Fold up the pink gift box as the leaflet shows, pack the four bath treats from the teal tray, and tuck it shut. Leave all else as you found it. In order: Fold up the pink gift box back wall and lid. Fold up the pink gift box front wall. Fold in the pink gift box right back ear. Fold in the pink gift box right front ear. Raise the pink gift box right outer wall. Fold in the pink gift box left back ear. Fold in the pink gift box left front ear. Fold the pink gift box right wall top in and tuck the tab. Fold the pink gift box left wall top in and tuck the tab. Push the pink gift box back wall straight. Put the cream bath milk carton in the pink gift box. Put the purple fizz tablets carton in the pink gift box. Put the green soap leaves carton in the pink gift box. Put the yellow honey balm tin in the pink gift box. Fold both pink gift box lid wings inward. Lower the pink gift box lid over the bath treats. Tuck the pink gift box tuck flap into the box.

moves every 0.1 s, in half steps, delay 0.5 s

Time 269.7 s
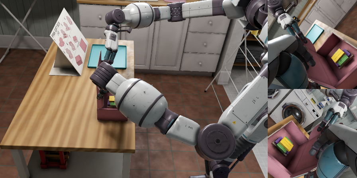C538 R475683547466592481504481402045t520525653i530590655m506590654e580648651 L474683491467592521492520402045t519475653i530410655m506410654e579663394

R499502498498500501500t503501499
Rm500502500
hold
Lm500498500
R503500497t501500500i500496500m500497500 Lt500499500i500503500m500504500
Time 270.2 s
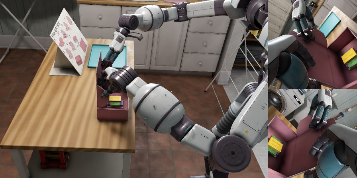C538 R477682546454587483485473405043t521526654i530590655m506589655e586649656 L476682492455587520511528405044t521474654i530410655m506410655e587666389

R503502497503500500500t499500500i500494500m500495500 L501502502497500500500i500505500m500506500
R503504497503498500500i500494500 L503504503496502501500t499500500
R503504497503496500500i500494500m499495500 L503504503496502501500t500499500i500505500m500506500
R503504497503498500500t501501500i500494500m499495500 L503504503497502500500i500505500m500506500
R503502497503498500500i500494500m500495500 L503504503497502500500i500505500m500506500
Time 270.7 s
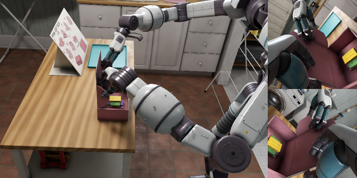C538 R477682545454587482485473405043t522526653i530590655m506590654e586650656 L476682492455587520511528405044t522474653i530410655m506411655e587666389

R503502497504498499500i500494500m500495500 L503504503497502500500i500505500m500506500
R500504497504498499500i500494500m500495500 L503504503497502500500i500505500m500506500
R502504496503498500500i500494500m500495500 L503504503497504500500i500505500m500506500
R503504497503496500500i500494500m500495500 L503504503496504501500i500505500m500506500
R503504497503496500500i500493500m500495500 L504504505i500505500m500506500
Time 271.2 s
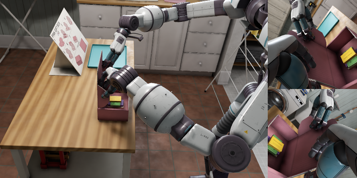C538 R478683545454587484487475404037t520524653i530580655m506582654e586649656 L477683493455588518509525404036t521476654i530418655m506420655e586666390

R503504497503498500500i500493500m500495500 L504504505497502500500i500505500m500506500
R503504497503498500500i500494499m500495500 L504504502497502500500i500505500m500506500
R503502497503498500500m500495500 L503504503497504500500i500505500
R502504496503498500500m500495500 L503504503497502500500i500506500
R500502497501498502500t501509499i500497499m500499499 L503502503498500501500t501494499i500502499m500501499
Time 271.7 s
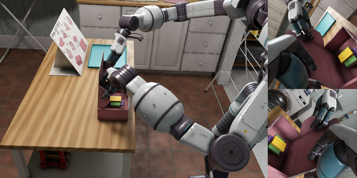C538 R478684544454588486490479403029t520523653i530571655m506574655e585649655 L477684493455588516506521402029t520476654i530425655m506429655e585665390

R500502497t502520497i500491497m500497498 L501500502500500503500t502484498i500505498m500504498
R500500497500500503500t503529494i499486494m501495497 L500500503t503474495i499510495m501507496
Rt503528493i499486494m501494497 L500500503501500502500t503469492i499514494m501508496
R500500497500500503500t502523494i499489496m500493498 L500500503501500502500
R500500497t502517496 L501500502500500503500t501481494i500509496m500509496
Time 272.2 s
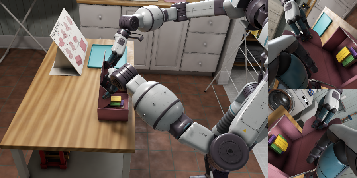C538 R479685544454588487492481402022t520523653i530564654m506567655e584649655 L478685494455588515505519402022t520476654i530433655m506436655e585665390

R500500497500502503500t502518495i500488495m500493498 L501500502500500503500i500510496m500510496
Rt503513496i502492496m501496498 Lt501480494i500511496
Rt503516496i501491496m501495498 Lt501479493i500512496
Rt503519494i499491495m500494497 Lt502477493
Rt503521493i499488494
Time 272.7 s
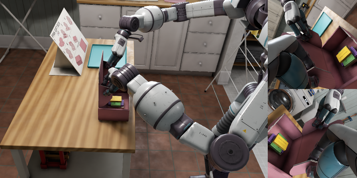C538 R479685543452587487493481402000t521539652i527555652m506563653e585649655 L478685494454587515504519402000t522460651i529441651m506440653e585665390

hold
Rt503524492i496490495m501490496
R500500497498500501500e498496501 L501500504501496502500
R499500490496504501500 L502502509505488503500
R506506489494506508500i499487494 L512506508505488509500
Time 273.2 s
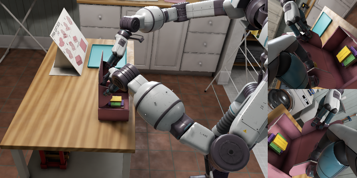C538 R479685543451586487492481402000t521538652i532554652m506563654e585649655 L478685494453587515503519402000t522461652i533444652m504442653e585665390

R523512490496502520500 L528512505504494520500
R537518497500500527500 L537518503501498528500i495511495m503509495
R540524497501500531500 L539522503501500531500
R537528497501500531500m501495497 L537526503502500530500
R534530497499500530500 L535532504502500530500t502475492i494511494m500508496
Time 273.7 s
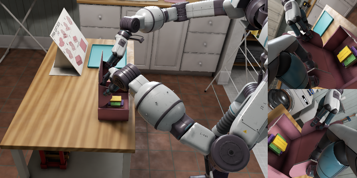C538 R479685542450586487491479403000t521539652i529555652m505560653e586650655 L479685495451586514508521403000t522461652i533444652m504442653e588667389

R533534498499498530500 L534534502499500530500
R531536499499498530500 L531536502499500530500
R527538498499500530500 L527536500502500530500
R526540496499500530500 L525538502502500530500
R524542497499500530500 L523540502499500530500t505477492i500512494
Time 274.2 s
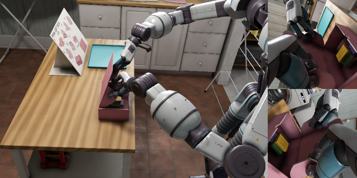C538 R487690541430571487495477403000t521538652i531555652m506559653e599657660 L487690496431571514505523403000t522462653i534445652m508442653e604674384

R521542497499500530500 L520542501499500530500
R516536497500500524500t505524492i497486493 L514534501501500523500
R509520498 L507518502
L501504502500500503500
hold
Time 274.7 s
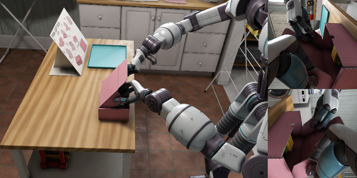C538 R493698542414549486502477403000t521539652i531555652m506559652e615671659 L493698496414549513498524403000t520461652i529444652m507442654e620683383

L500504500
hold
Lt503488497i501507497m500504498
Lt500501500i500501500m500501500
Li500499500m500499500
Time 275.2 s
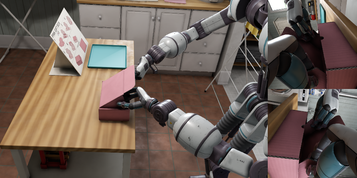C538 R495702541408537486505477403000t520539652i530555652m506559653e622677656 L496702496408537513495523403000t520460652i527443652m507442654e625686385

hold
Rt507524492i498485492m500496498 Lt501499500i499496501m500499500
Lt501500500i500498500m500498500
Lt501503500i499495500m500495500
Lt502507500i500483502m500488500
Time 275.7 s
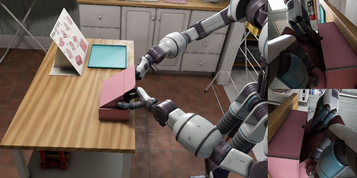C538 R496702541408537486505477403000t520539652i530555652m506559653e622678656 L496702496408537513495523403001t519463652i527443653m507441654e625686385

Lt503511500i501483502m499481501
Lt503514500i502481501m499479501
Lt502513500i503484500m499483500
Lt500510500i502485500m499486500
Lt499508500i501487500m500488500
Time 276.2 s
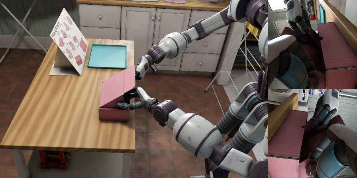C538 R495702541408537486505477403000t521539652i530555652m505559653e622678656 L496702496408538513495523403012t519467653i526435653m507436654e625686384

Lt499508500i501488500m500488500
Lt500510500i500488500m500488500
Lt500511500i500488500m500489500
Lt500511500i500489500m500489500
Ri498483491 Lt500511500i500489500m500489500
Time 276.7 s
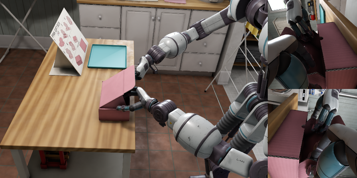C538 R495702541408537486505477403000t521539652i530555652m505559653e622678656 L496703496408538513495523403055t522484653i529409654m506409654e625686384

Lt500511501i500489500m500489500
Lt501508501i500489500m500489500
Lt500510499i500491500m500489500
Li500493500m500491500
Li500495500m499492500
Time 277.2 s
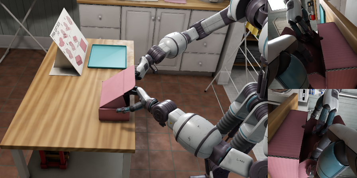C538 R495702541408537486505477403000t521539652i530555652m505559653e622678656 L496703496408538513495523403089t521500653i530391655m506391654e625686384

Lt500501500
Lt500499501m499496500
Lt500498501
Rt508524493i499484492 Lt500497501
Lt500497501
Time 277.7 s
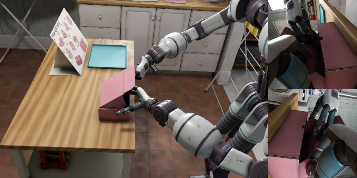C538 R495702541408537486505477403000t520539652i529555652m505559653e622678656 L496703496408538513495523403117t521513652i530376655m506376655e625686384

L511490498499500498500t500497501m499499499
Ri499482491m501495498 L536474495497500497500
L552462489495502494500
L555460478492502491500m500501500
L540464455493500485500
L520474422493498477500m501502501e502418429
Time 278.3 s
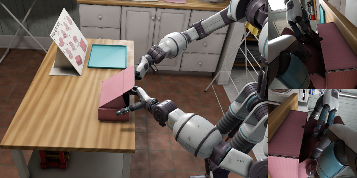C538 R495702541408537486505477403000t521540652i530556653m505560653e622678656 L496702496408538513495523403116t521510653i530375655m506374655e625685384

L499478408491498471500e484398424
L489480414491496468500m500501500
L482478439494494466500
L475478468495490464500
L468476491494488466500
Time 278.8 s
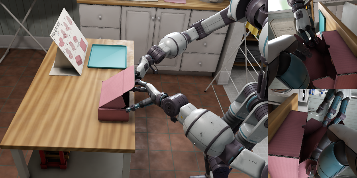C538 R496702541408537486505477403000t520540652i529556652m506560653e622678656 L508693488412547511497517402114t521509653i530375655m505374654e631674372

L466474500494488466500
L466474503497488466500
L464474505497488466500
L466476506497488466500
Rt509523492i500483491 L464476505497488466500
